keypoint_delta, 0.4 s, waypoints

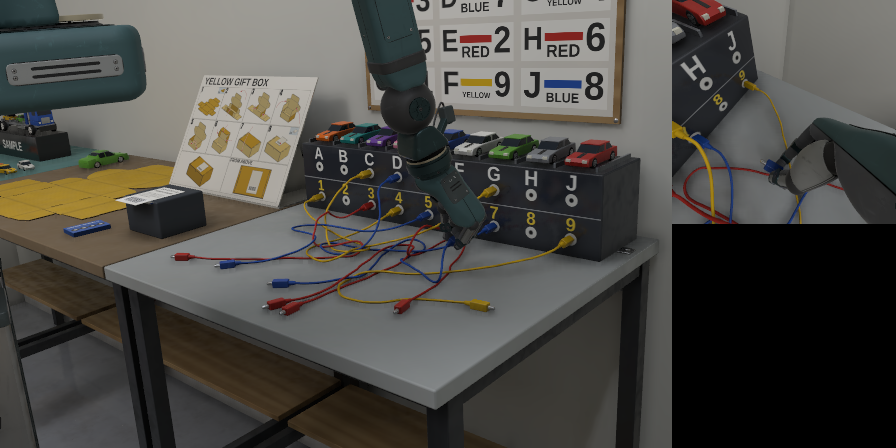R 158 353 1080, -8 80 60, 64 50 -59, 0, tips 16 37 125, 16 58 126, 7 45 63. Base. Camera 407, -2 28 96, 100 7 0

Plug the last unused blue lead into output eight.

R590510522490500498484503495t502528488i506472487m500500501 B500500500
